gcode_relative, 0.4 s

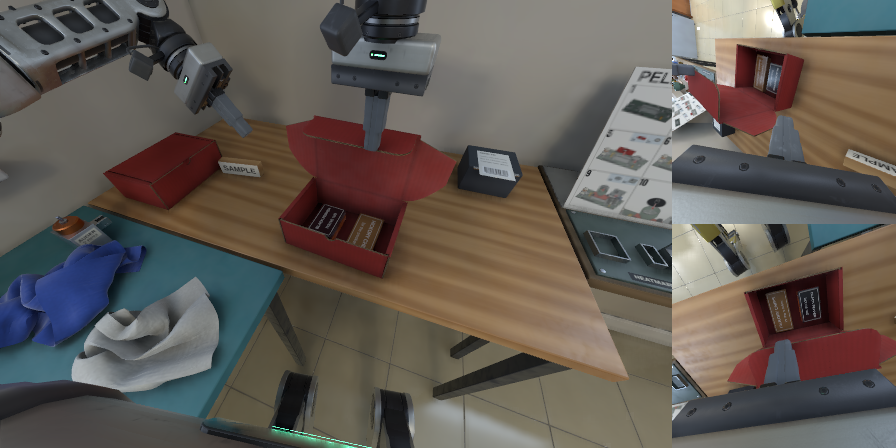R 435 8 228, 0 0 -100, 25 97 0, 0. L 510 254 192, -16 -63 -76, 20 74 -65, 0. Base. Head 9 48. Camera 118 12 390, 66 10 -74, 16 -99 0

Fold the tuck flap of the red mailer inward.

T1 G91 G1 X7.4 Y-1.8 Z-29.3
